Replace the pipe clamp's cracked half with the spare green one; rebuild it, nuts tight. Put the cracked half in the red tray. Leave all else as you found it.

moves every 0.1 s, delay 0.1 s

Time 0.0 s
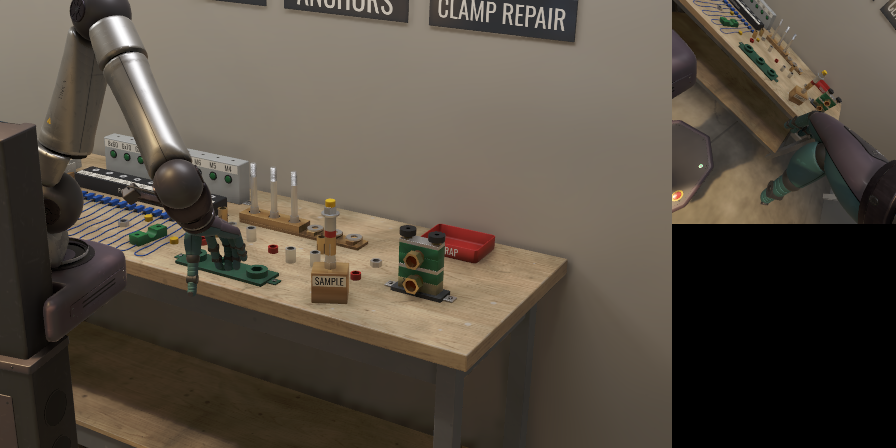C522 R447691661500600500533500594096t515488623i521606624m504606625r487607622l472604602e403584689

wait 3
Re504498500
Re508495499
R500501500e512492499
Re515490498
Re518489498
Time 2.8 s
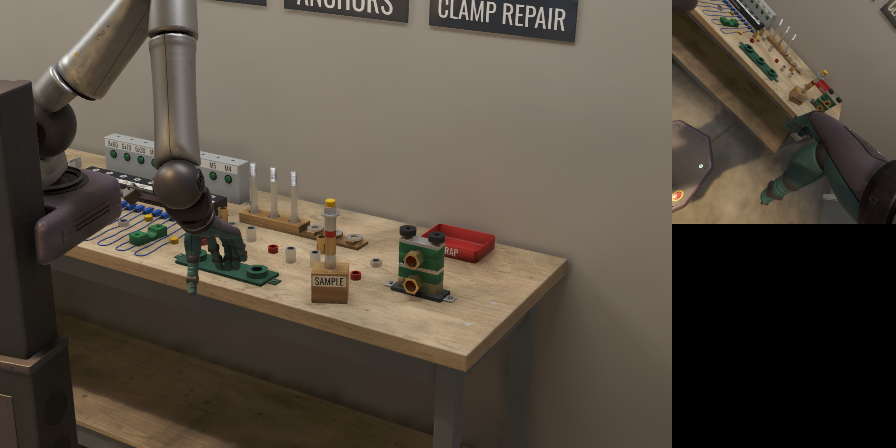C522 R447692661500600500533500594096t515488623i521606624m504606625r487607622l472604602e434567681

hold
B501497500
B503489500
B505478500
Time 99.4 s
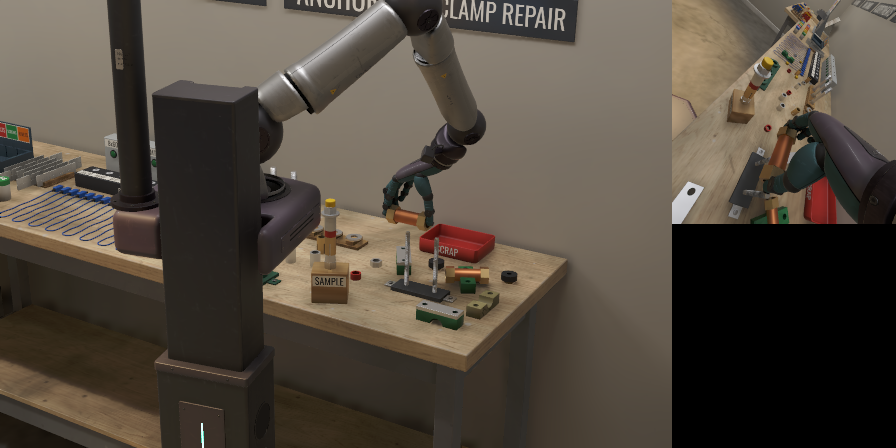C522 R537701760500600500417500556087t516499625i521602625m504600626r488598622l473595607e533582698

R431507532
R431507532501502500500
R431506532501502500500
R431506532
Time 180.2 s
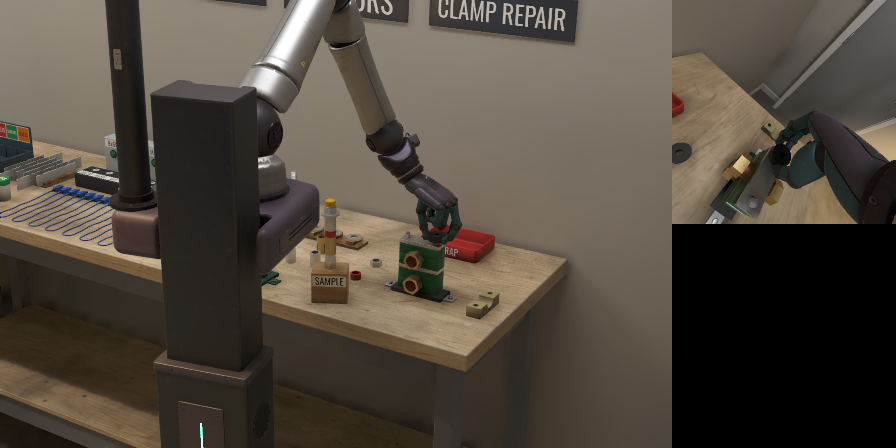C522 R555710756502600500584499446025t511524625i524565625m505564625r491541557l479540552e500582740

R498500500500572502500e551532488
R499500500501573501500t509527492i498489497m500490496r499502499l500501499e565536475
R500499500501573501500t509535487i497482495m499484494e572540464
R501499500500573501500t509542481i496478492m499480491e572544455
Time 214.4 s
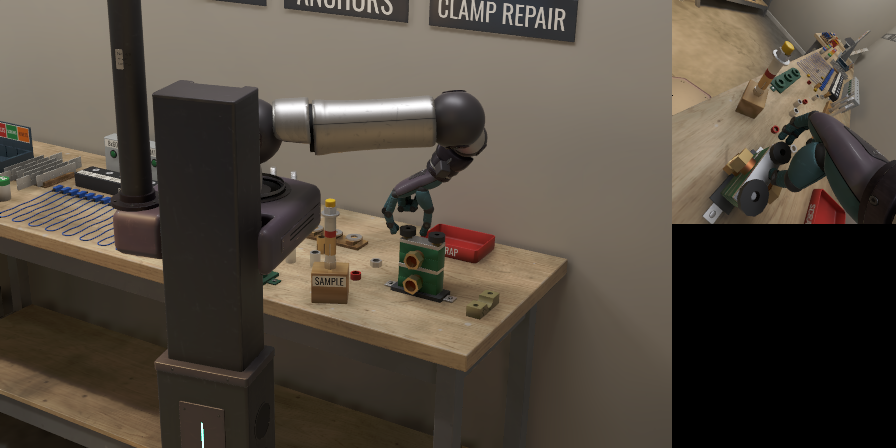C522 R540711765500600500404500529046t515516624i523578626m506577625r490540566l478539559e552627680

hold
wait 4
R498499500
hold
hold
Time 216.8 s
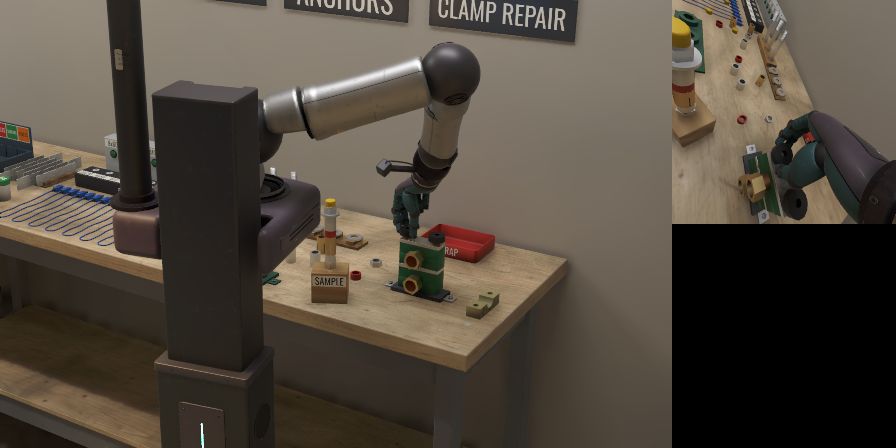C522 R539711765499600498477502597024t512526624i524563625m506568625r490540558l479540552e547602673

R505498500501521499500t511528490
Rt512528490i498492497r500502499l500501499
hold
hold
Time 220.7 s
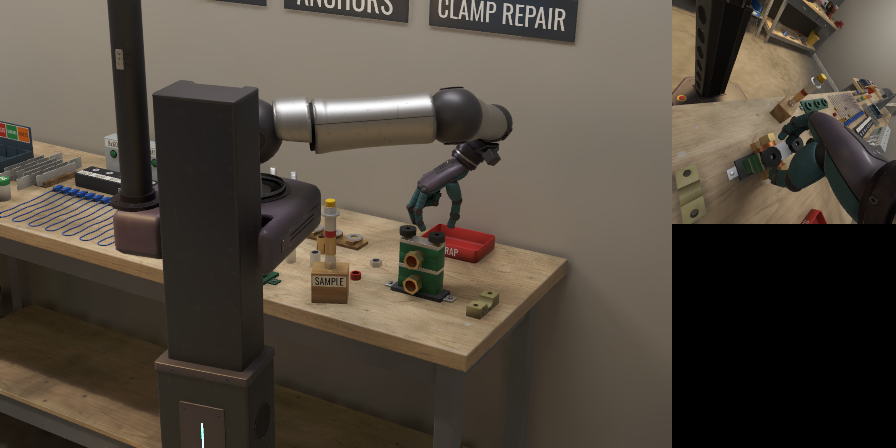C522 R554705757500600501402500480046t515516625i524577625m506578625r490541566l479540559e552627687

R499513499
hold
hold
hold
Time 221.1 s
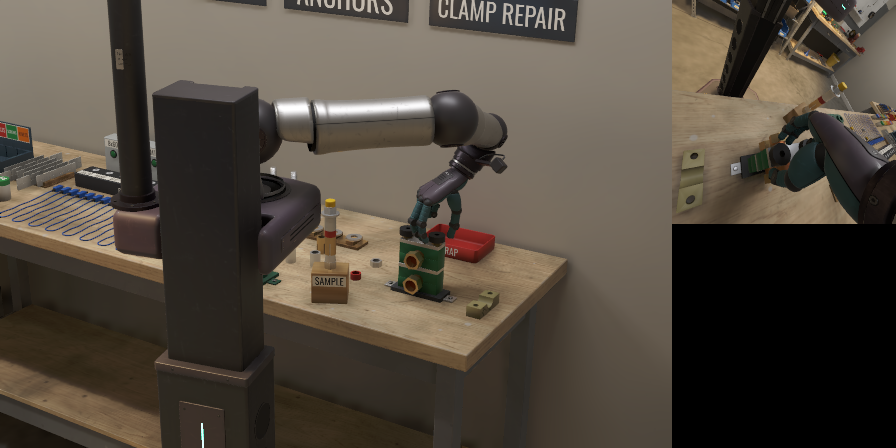C522 R554711756500600500406500465046t515516625i524577625m506578625r490541566l479540559e551630692

hold
Rt500502500i500498500m500497500
Rt500512500i500488500m500488500
R499499500500501500500t500512500m500488500
R499499500500502500500t500508500i500493500m500496500
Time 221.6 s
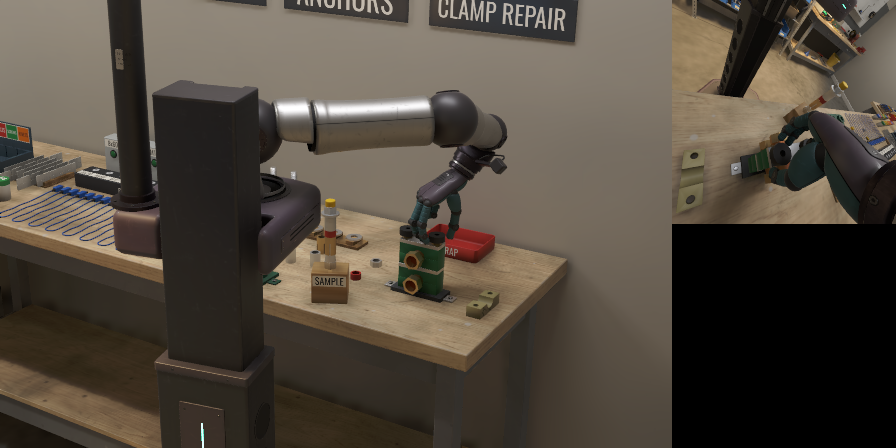C522 R554711756500600500406500465038t515520625i524573625m506573626r490541566l479540559e551630692

R499499499500507500500t501512497i499496499m500495498r500500499
R499499499500514500500t503529489i498487496m499486494r500500497l500500498
R499499499500526500500t506543478i497478491m499478489
R498498500500537500500t507543479m499477489r500500497l501500497
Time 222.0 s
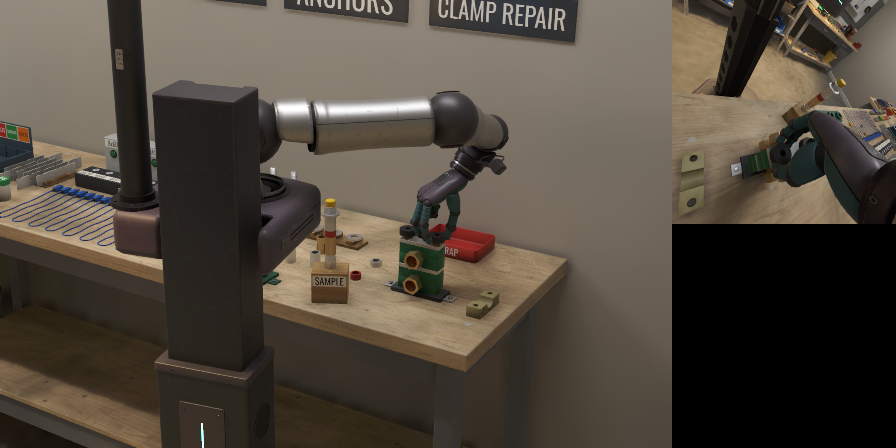C522 R554711756500600500404500473026t514527624i524567625m506569625r490541564l479540558e551630689

R498498500500546499500t508544477i496477491m499474488r500500497
R498498501500550499500t510544478i496478492r500500497l501500498
R498498501500551500500t512543478m501476489r500500497l500500498
R499497502501550500500t514542479r500500497l500500498e498494452
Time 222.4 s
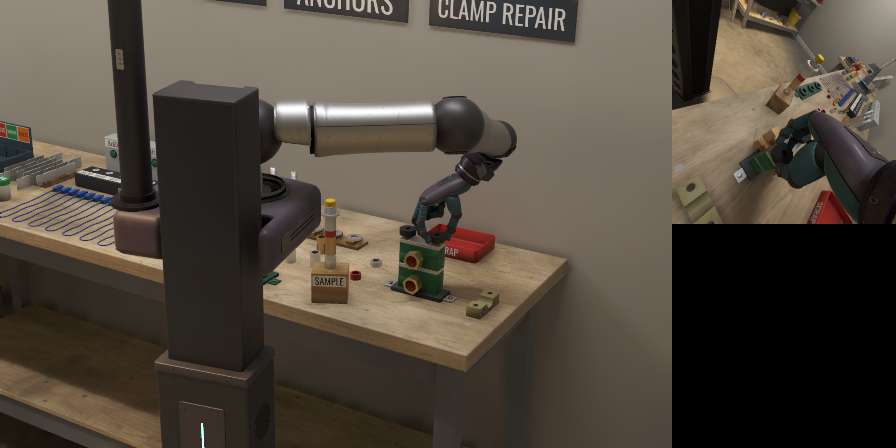C522 R554711756500600499401501514023t508528623i525566625m502567625r490541561l479540556e552629679

R499498501501542500500t515539482i495480493m502480491l500500498
R499497499501532500500t517535485i496483494m499482492r500501497l500501498
R499497499501520500500t519531488i496486496m498484494l500501498
Rt520528490i496488496m498486494
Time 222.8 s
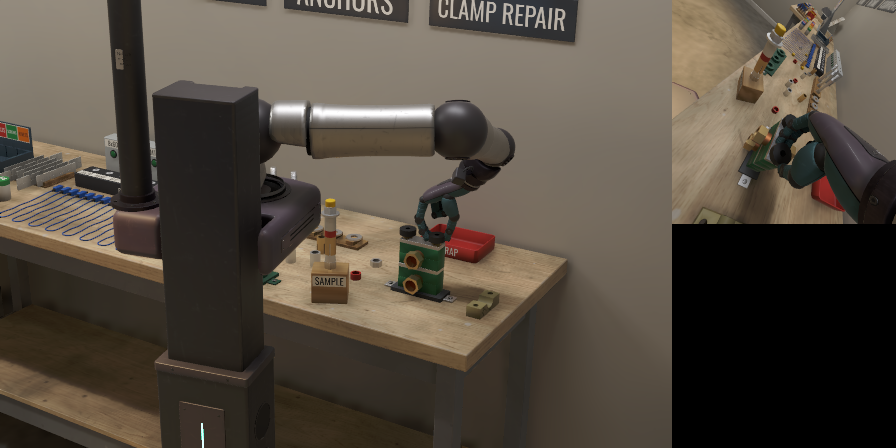C522 R554711756500600499419500559022t505528623i525565625m507567625r491541557l479540552e551627665

R499498499t521525491i496488496r499501499l500501499
Rt521523492i497489496m499488495
Rt520523493r499501499
Rt521527491i497486496m499487495r500501499
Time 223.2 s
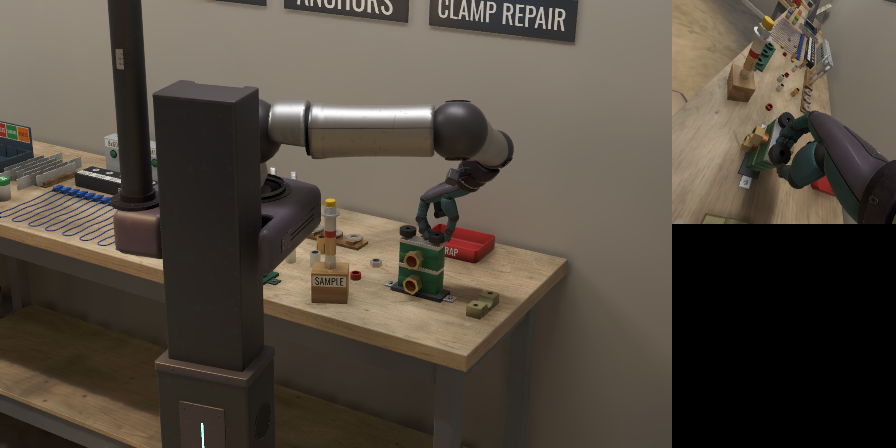C522 R554711757500600500423500564024t507527623i524566625m506566625r490542556l478542551e551627665

Rt515523493i497488497m500489496r500501500
Rt506508499i499496499m500496499r500500501
Rt500499500i500501500m500501500r500499500
Rt500497500i500503500m500503500
Rt501495500i500505500m500505500
Rt505488500i500512500m500511500r500499504l500498504
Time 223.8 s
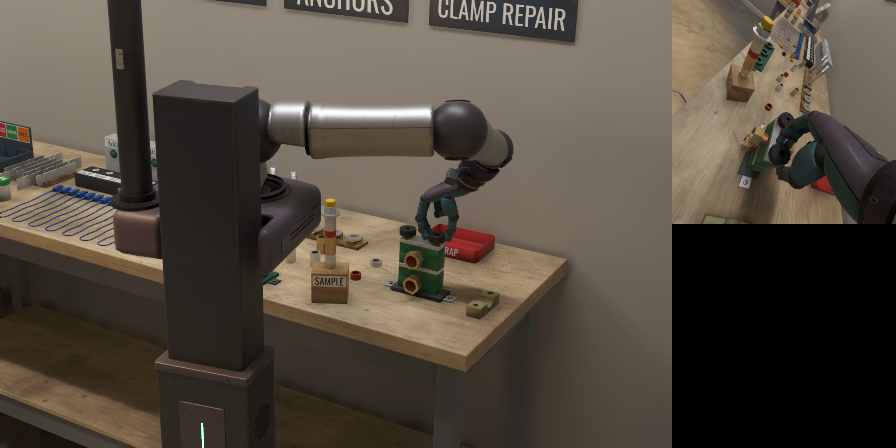C522 R554711756500600500423500564029t506525623i525569625m506569625r490542556l478542551e551627664

Rt507490501i499509500m500510500l500499503
Rt506495501i499504500m500504500r500499507l500500504
Rt504500500l501499504
Rr500500504l501499504
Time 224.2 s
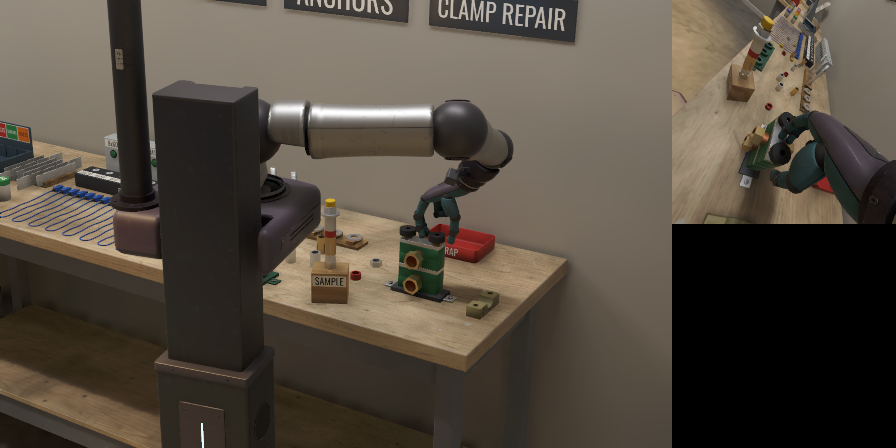C522 R554711756500600500423500564048t513515624i524578625m506578625r490540562l478540555e551627664

Rt501501500i500499500r500500502l501499503
Rr500500502l500500502
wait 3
R499497499
R499488499500497500500
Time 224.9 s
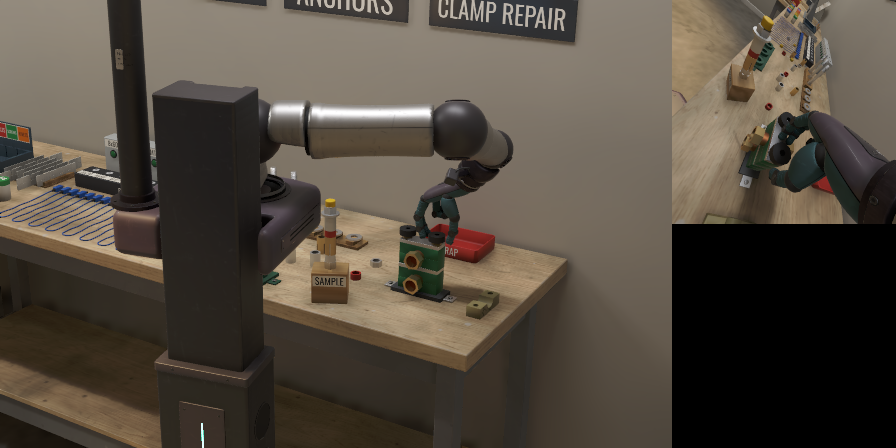C522 R554711756500600500423500564046t514516624i524577625m506577625r490540566l479539559e551627664

R500478498500491499500
R505475493499477498500
R511478488499462497500
R515487484499448497500
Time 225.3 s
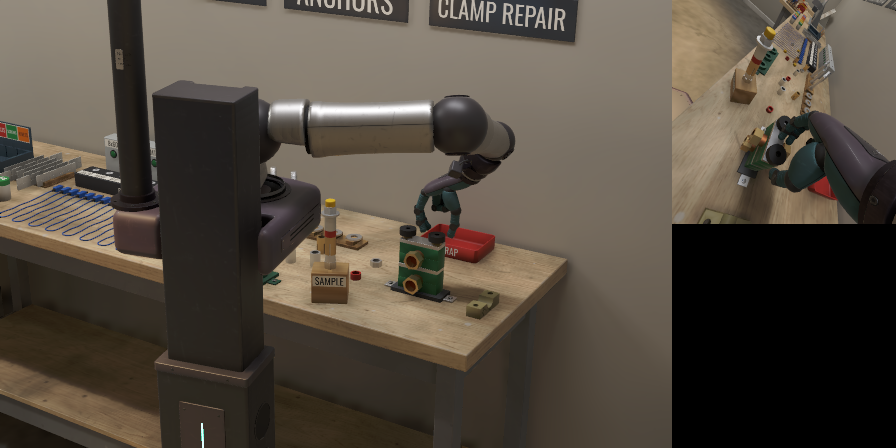C522 R555705755501600500415501553046t514516624i524577625m506577625r490540566l479539559e551624667

R518495481499438496500
R518502480499432496500
R517505480499429496500
R516507481500428496500
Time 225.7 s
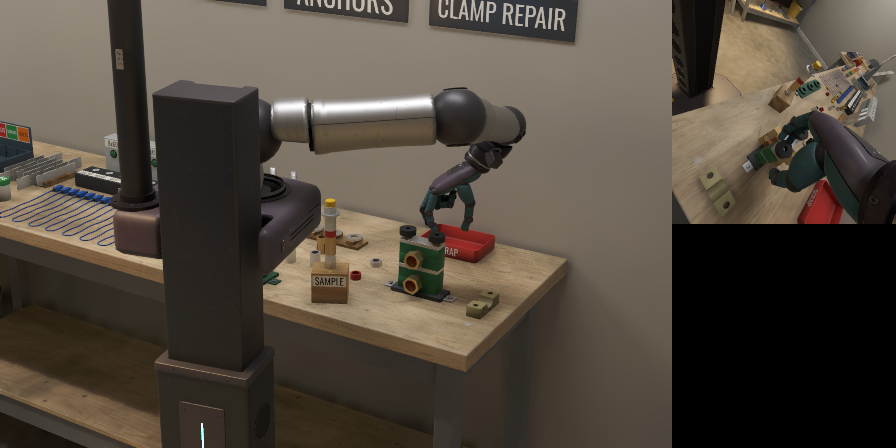C522 R561703750505600501400505500046t515516624i524577625m506577625r490540566l479539559e552624677

R515508482501428496500
R515510483502428496500
R515511483503428497500e498488503
R515512483503427497500e499488495
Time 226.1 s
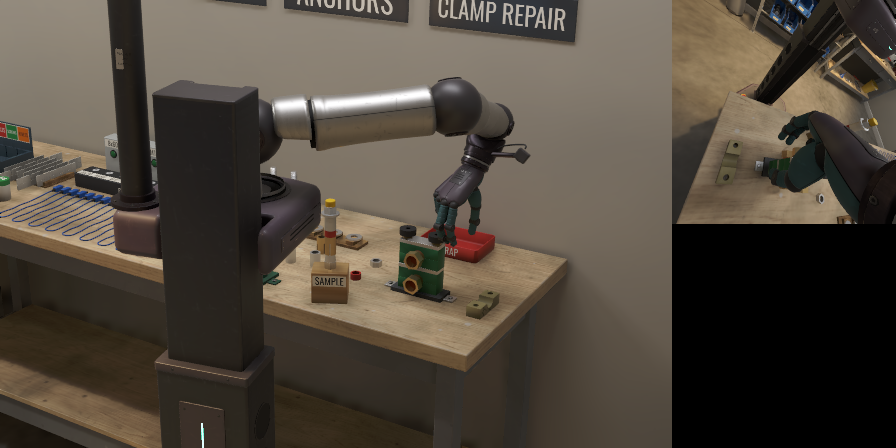C522 R567707745507599509436511424046t515516624i524577625m506577625r490540566l479539559e551621686

R515513484503428498500e500489486
R515515485504428499500e500488481
R514518486504428500500e499487474
R513523487504428501500e499491469
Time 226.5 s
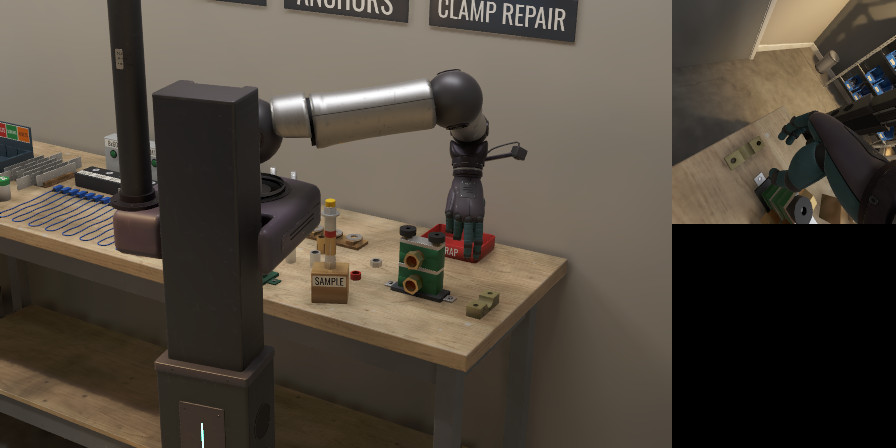C522 R572711740498599516509516402046t515516624i524577625m506577625r490540566l479539559e551617680

R512528488503430501500e499496467
R508537491503440502500
R504545494502454502500
R501545497501472501500
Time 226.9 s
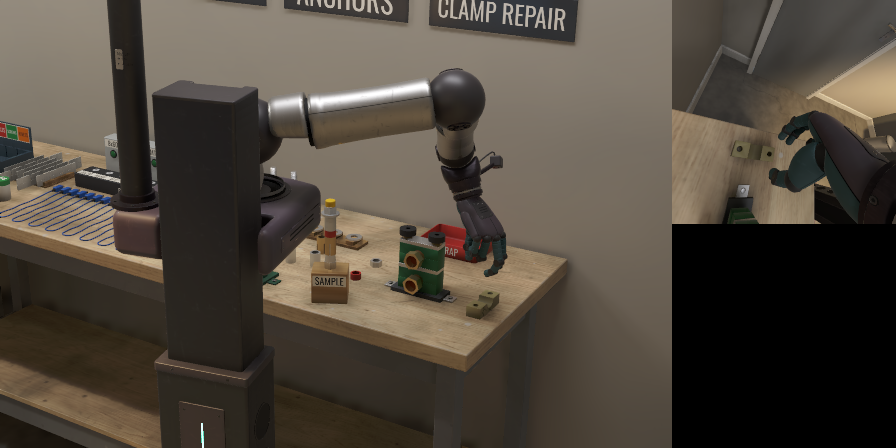C522 R575721736485598513571520433046t515516624i524577625m506577625r490540566l479539559e551618672

R500539498501486500500
R499526500
R499514500
hold
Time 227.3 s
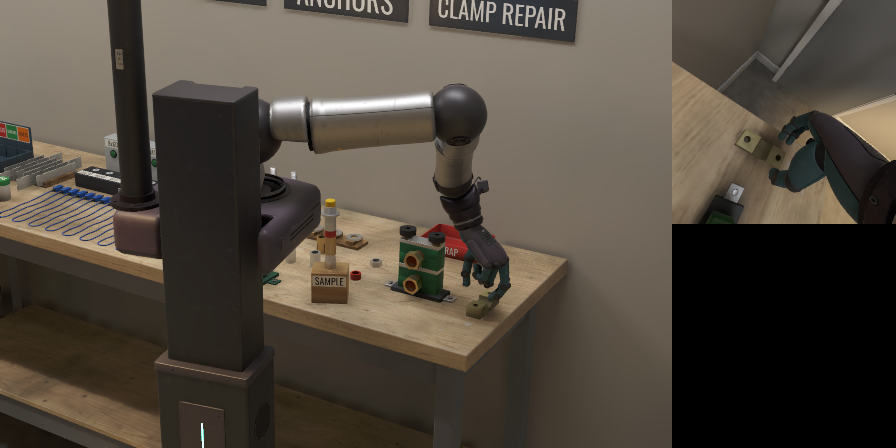C522 R576733736482598511582521447046t515516624i524577625m506577625r490540566l479539559e552624672

hold
hold
hold
R498507500
R497515501e501513503
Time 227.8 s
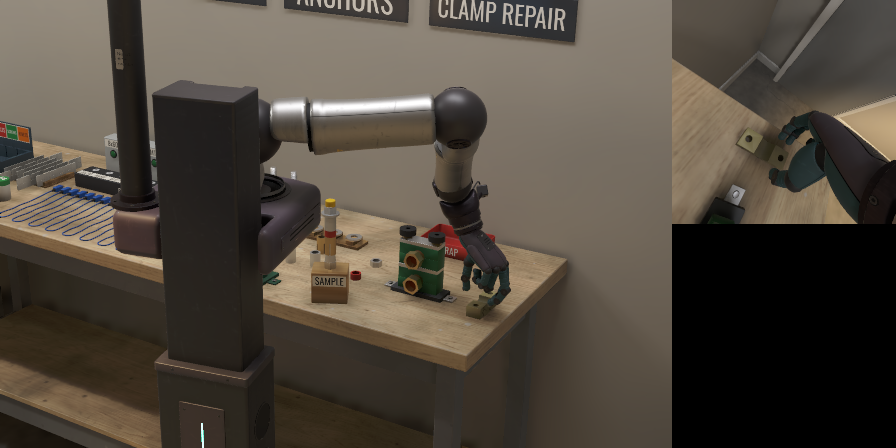C522 R576733736482598512582521447046t515516624i524577625m506577625r490540566l479539559e552624672

R497521501e501517504
R498521500e501517505
R499515500e502512503
hold
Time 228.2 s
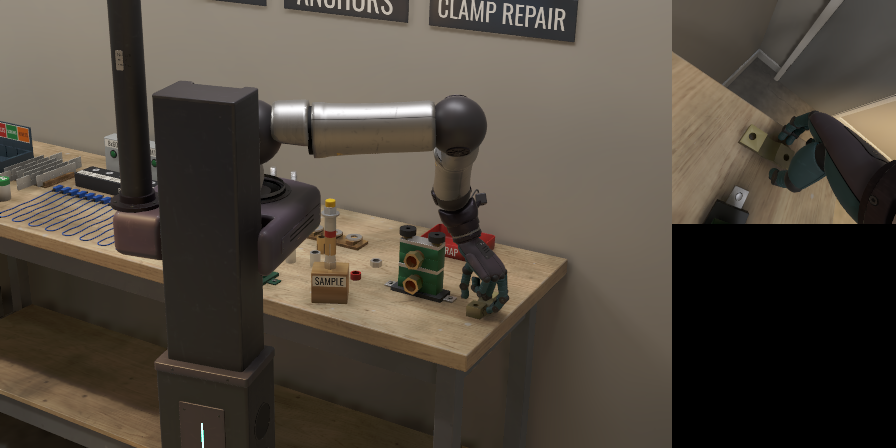C522 R575740736482598512582521447046t515516624i524577625m506577625r490540566l479539559e552629674

hold
hold
R499500499500499500500
hold
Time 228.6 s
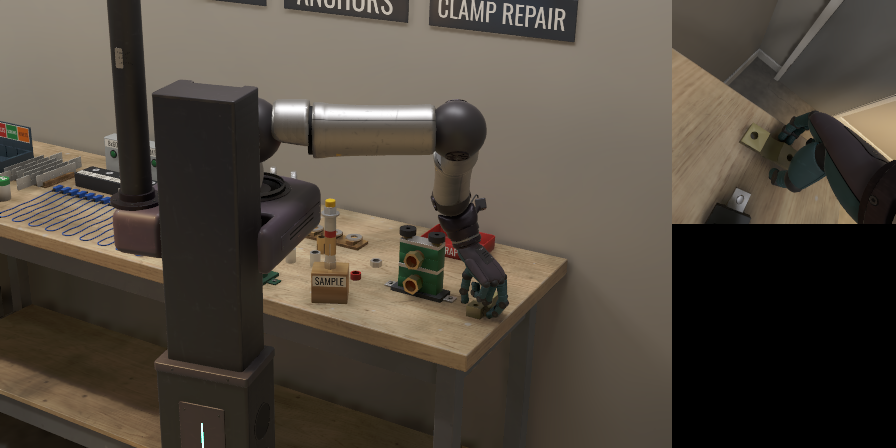C522 R575741736483598512582521447046t515516624i524577625m506577625r490540566l479539559e552630674

Ri500501500
R499500500500500500500t500505500i500496500m500495500
hold
Rt500505500i500495500m500495500
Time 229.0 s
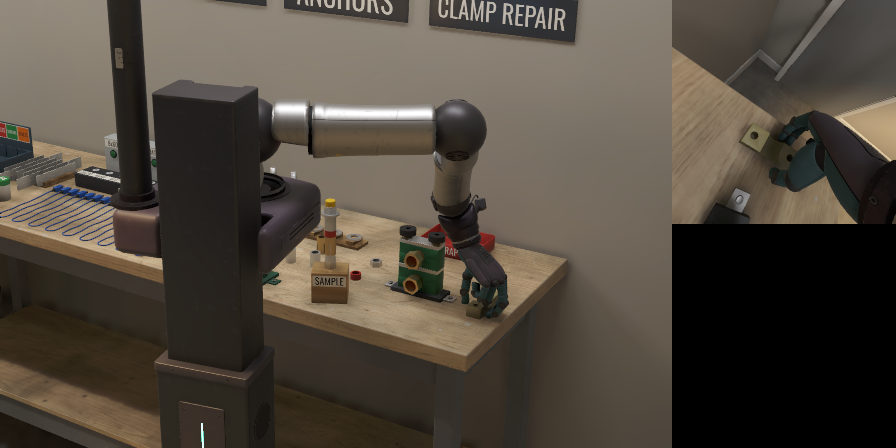C522 R575741736483598511583521447039t515519624i524574625m506574625r490540566l479539559e552630674

Rt500504500i500496500m500495500
Rt500504500i500496500m500495500
Rt500504500i500496500m500495500
Rt500499500i500496500m501500500
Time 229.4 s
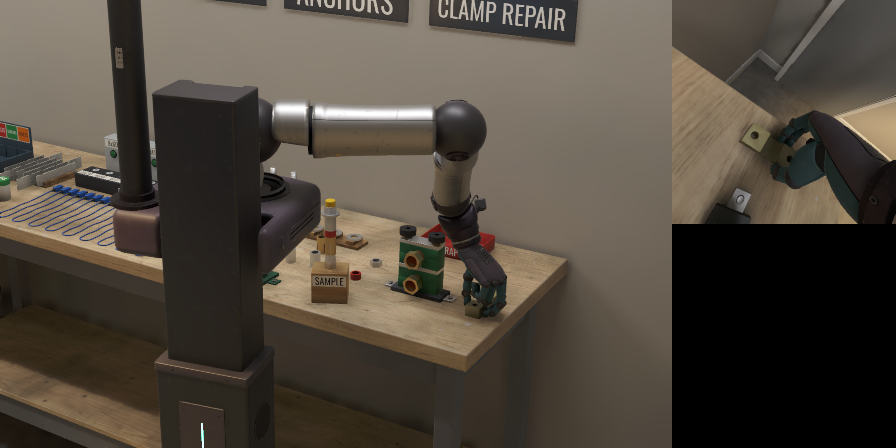C522 R575741737482598511582521447031t515523624i524569625m506569626r490540566l479539559e552630674

Rt500501500i501500500m500499500
Rt501513497i499496499m500494498r500500499l500500499
Rt503526492i499490497m499488495r500500497l500500497
Rt503531489i498486496m499485494l501500497
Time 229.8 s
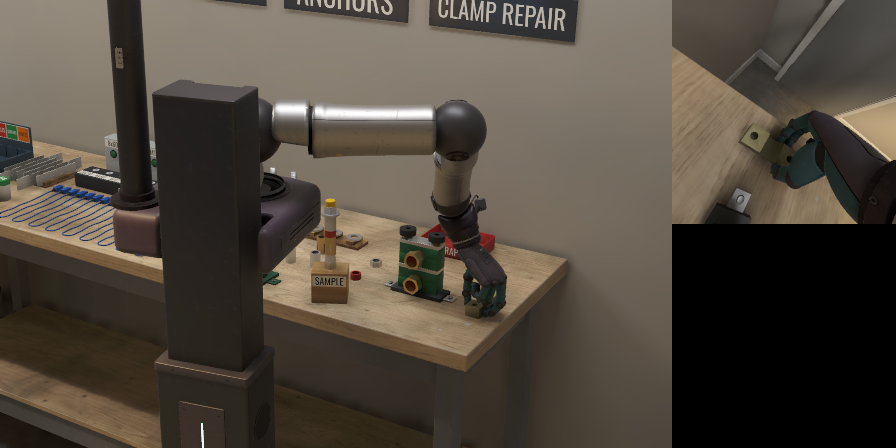C522 R575741737482598511582521447028t515524624i524568625m506568625r490540565l478539559e552630674

Rt503529490r500500497
Ri498485495m500484493r500500497l501501498
Rl501501498
Rm500484494r500500497l500500498
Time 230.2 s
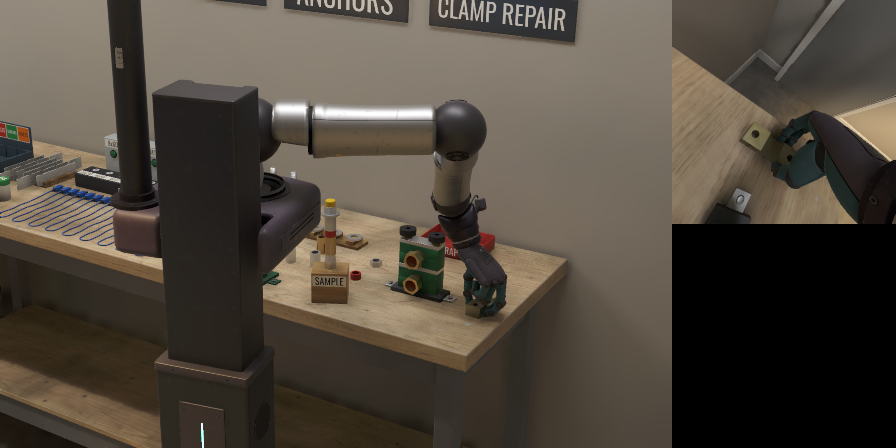C522 R575741737482598511582521447026t515526624i523568625m506567625r490540561l479540555e552630674

Rt503529490i498485496l500500498
Rm499485494r500501497l500500498
R499497499
R499488500500499500500r500501498l500501498
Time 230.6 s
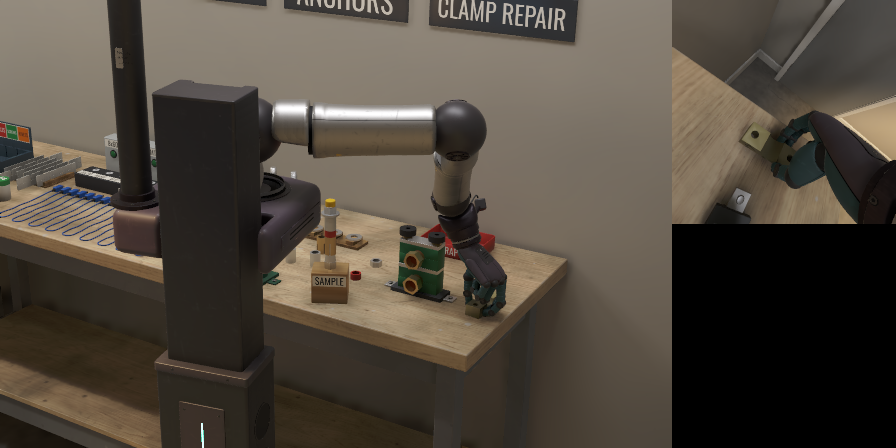C522 R575741737482598511582521447026t515526624i523568625m506567625r490541558l479540553e552630674

R499478503500498500500
R499470512500495500500
R499469522500492500500t502529490r499501499l500501499
R499472537500487500500e499488519
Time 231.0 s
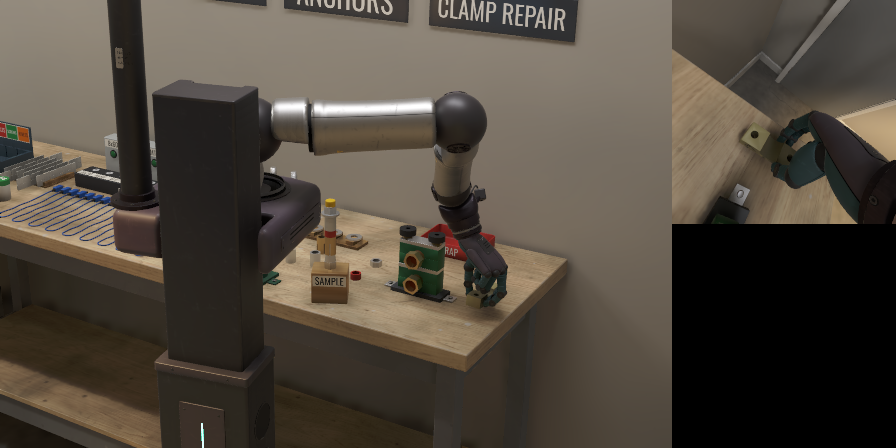C522 R575734739482598510585521451026t515526624i523568625m506567625r490541557l478541551e552625675

R499477551500482500500e499495528
R499484562500476500500r500502499e498501537
R499489569500472500500e497505541
R500494572500468500500e496511543
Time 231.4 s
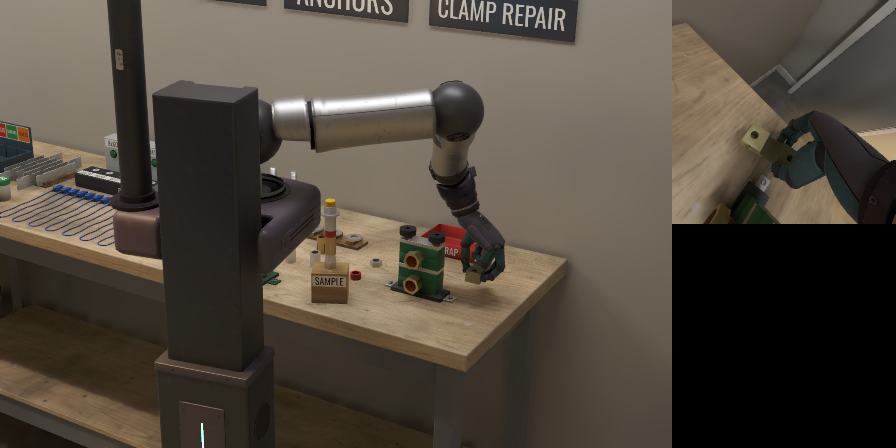C522 R575728757480598506594521472026t515526624i523568625m506567625r490543556l478542551e551624685

R500496574501466500500
R499499574501465499500
R499499574501466499500
R499499574501467499500
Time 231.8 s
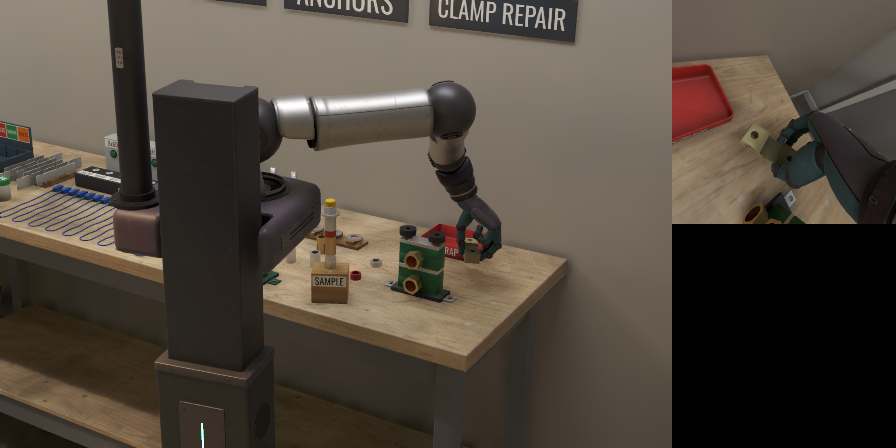C522 R576727777479598499598521503026t515526624i523568625m506567625r490543556l478542551e550627695

R499499574501469499500
R499500573501472500500
R499499569501476500500
R499500559501483500500
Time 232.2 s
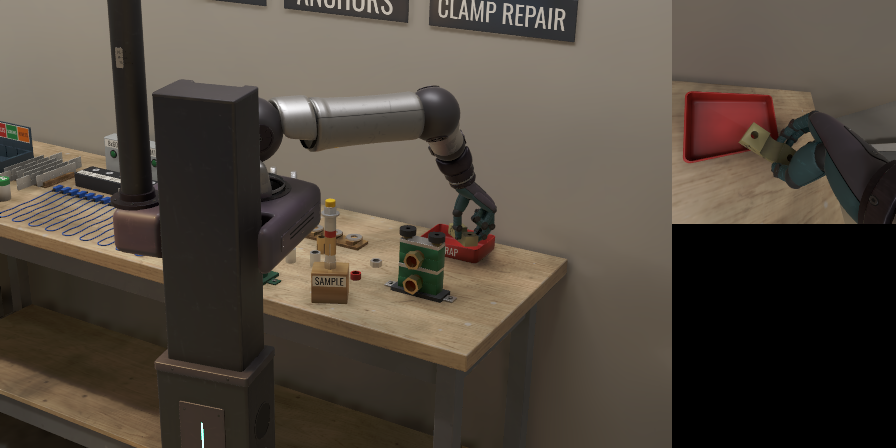C522 R576727803480598491590522538026t515526624i523568625m506567625r490543556l478542551e543635715

R499499546501489499500
R500500528501494499500
hold
R500499504
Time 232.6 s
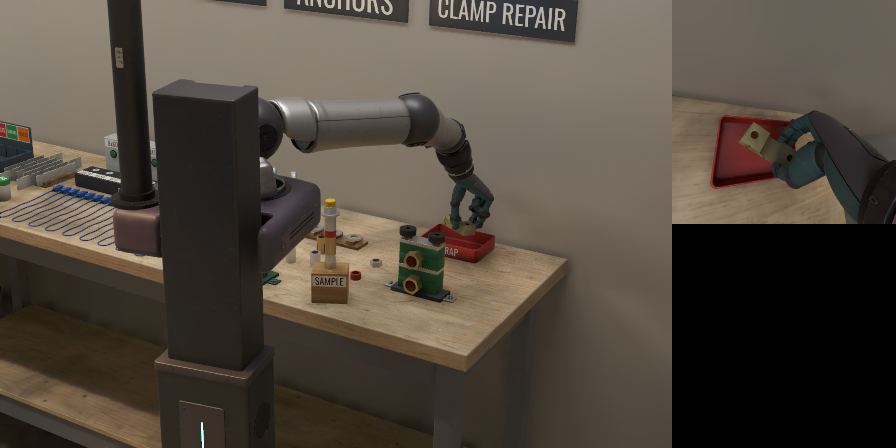C522 R575728815481598490586521546026t515526624i523568625m506567625r490543556l478542551e537640724

hold
hold
R497507499502500499500
R496516498504500499500
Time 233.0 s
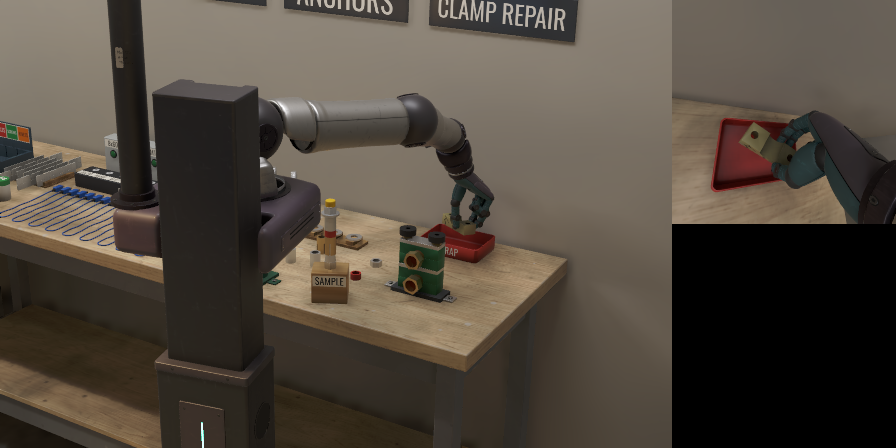C522 R576728815482598490586521547026t515526624i523568625m506567625r490543556l478542551e537640725

R496525498
R498529498502500499500
R499527499
R498522499
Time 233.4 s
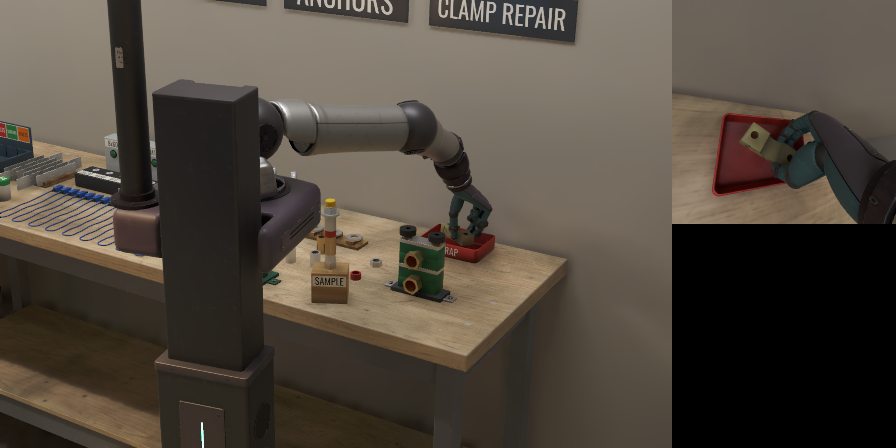C522 R575736815483598493586519548026t515526624i523568625m506567625r490543556l478542551e536645725

R499513499
hold
hold
hold
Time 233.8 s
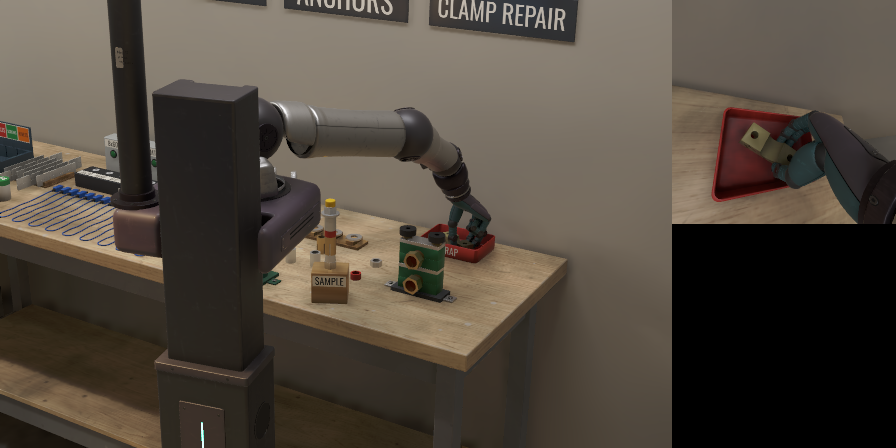C522 R575740815483598493586518548026t515526624i523568625m506567625r490543556l478542551e535647726

hold
R499499499t501515496i499492498m500492497
Rt499500500i500499500m500499500
Rt500498500i500502500m500502500
Rt500497500i500504500m500504500
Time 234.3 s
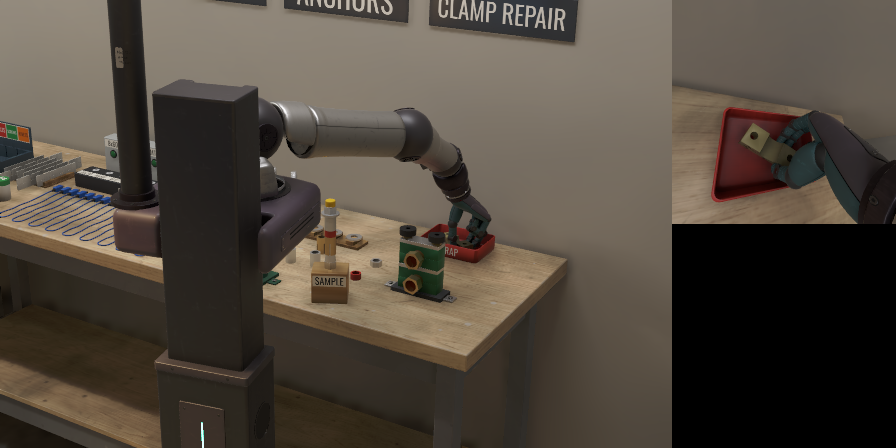C522 R575740815483598493586518548029t514524624i523568625m506568625r490543556l478542551e535647726

Rt500497500i500504500m500504500
Rt500498500
Rr500499502l500499501
Rt501500500r500498506l501498505
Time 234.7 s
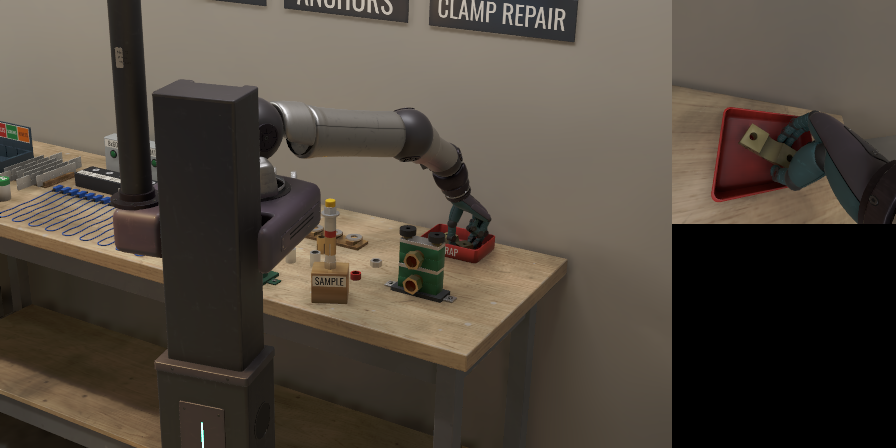C522 R575740815483598493586518548036t514521624i523572625m506572625r490543556l478542551e535647726

R499493499r500498504l500498504
R499481499r500497504l501498504
R499469499r500498504l501498503e509484492
R499462498l501499503
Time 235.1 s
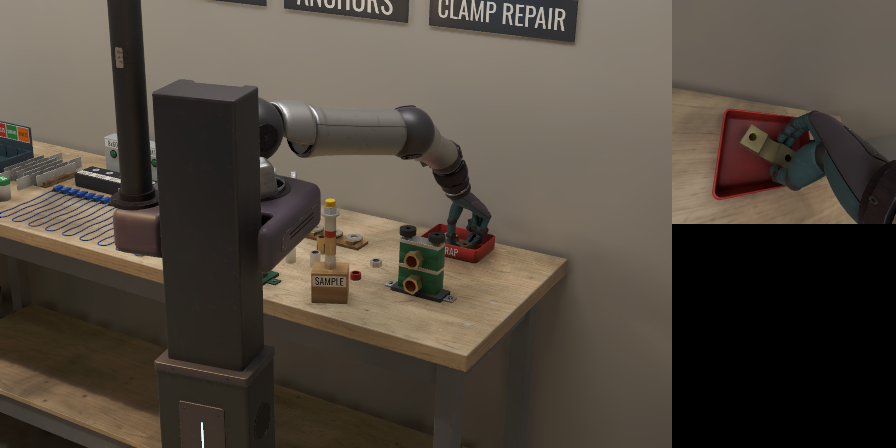C522 R575736815483598493586518548036t515521624i523573625m506572625r490540562l479539556e536645725

R495457494
R490454487r500500502l500500501
R483451479l500500501
R478450473r500501501
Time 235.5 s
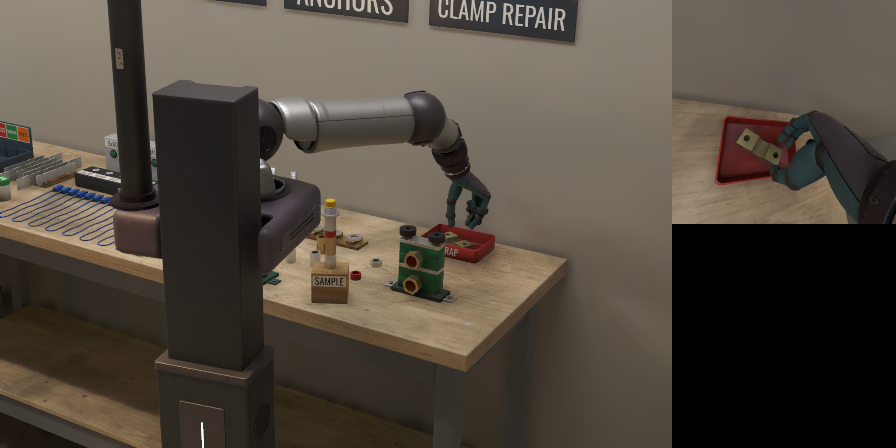C522 R573724813483598494586518548036t515521624i523573625m506572625r490539565l479538558e540638721

R478454472r500501501l500501501
R480461475
R485473481
R491484489
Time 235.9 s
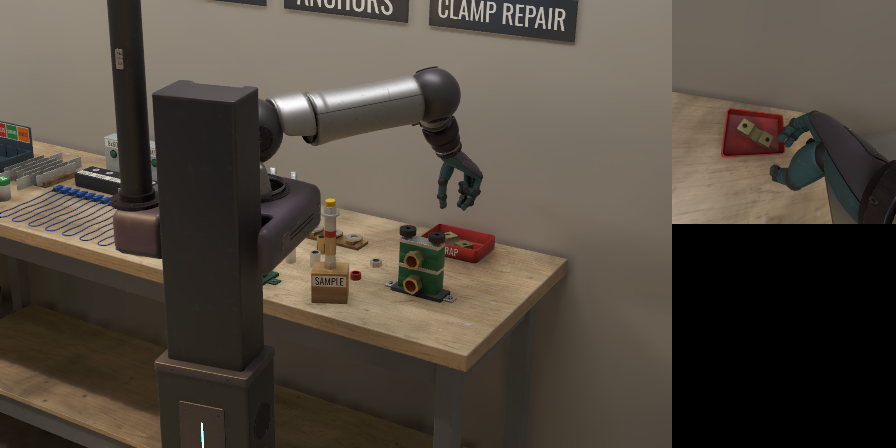C522 R566709805483598494586518548036t515521624i523573625m506572625r490540566l478539559e545622709

hold
hold
hold
hold
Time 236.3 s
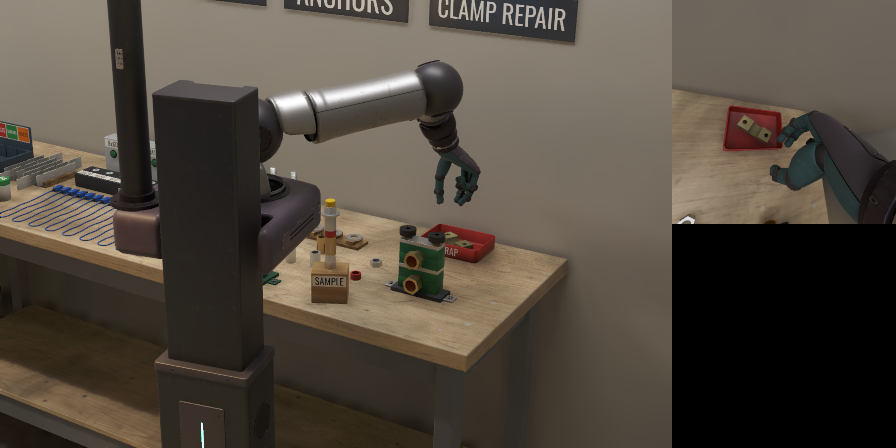C522 R566708804483598493586518548036t515521624i523573625m506572625r490540566l478539559e546621708

R499499499
hold
hold
hold
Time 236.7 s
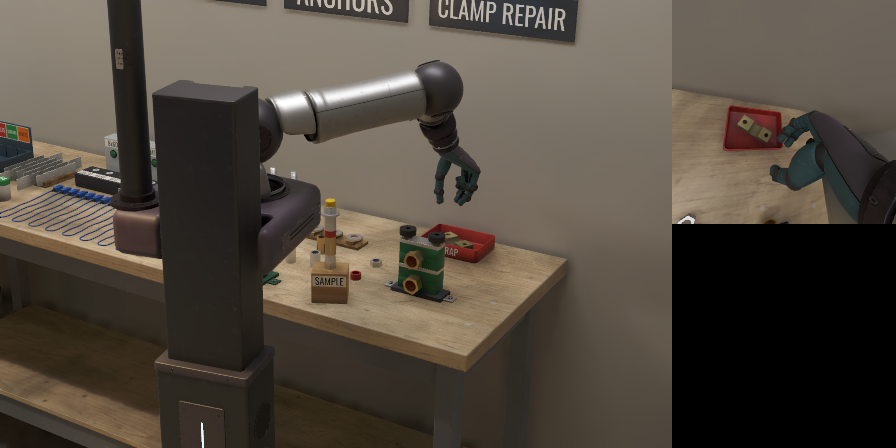C522 R566708803483598493586518548036t515521624i523573625m506572625r490540566l478539559e546621708

hold
hold
hold
hold
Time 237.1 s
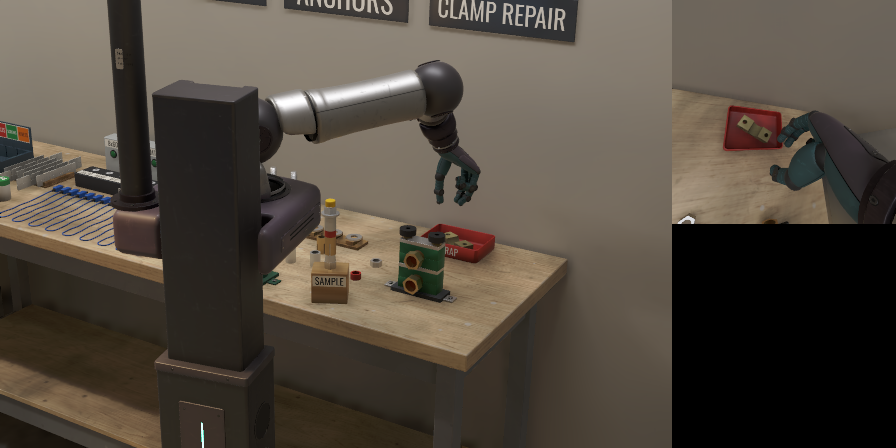C522 R566708803483598493586518548036t515521624i523573625m506572625r490540566l478539559e546621708

done
